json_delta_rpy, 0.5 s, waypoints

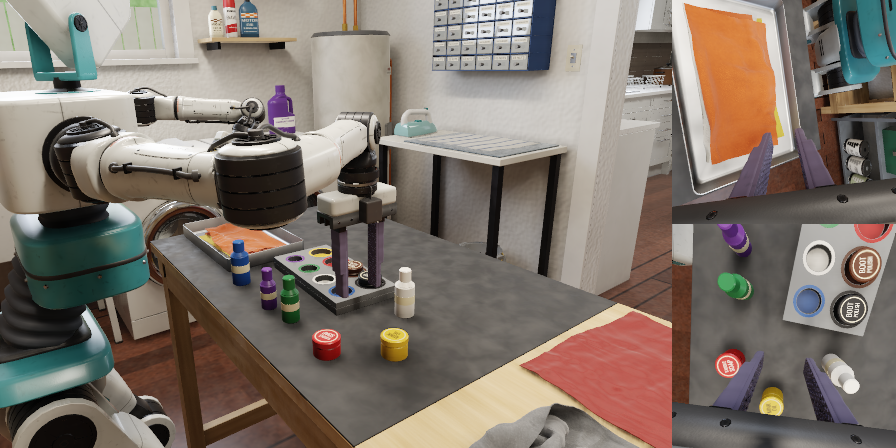R 396 -379 83, 0 1 -100, 100 -5 0, 58. L 420 236 108, -55 -11 -83, -83 4 55, 32. Base. Camera -97 -976 448, 57 76 -31, 79 -61 -3

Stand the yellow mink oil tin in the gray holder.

{"right": {"position": {"x": -11.8, "y": -94.0, "z": -20.7}, "rotation": {"roll": -0.2, "pitch": 0.3, "yaw": -0.1}}, "left": {"position": {"x": 0.2, "y": 0.1, "z": -0.1}, "rotation": {"roll": 0.0, "pitch": -0.1, "yaw": 0.0}}, "base": {"forward": 0.3, "left": 0.0, "turn_left": 0.0}}
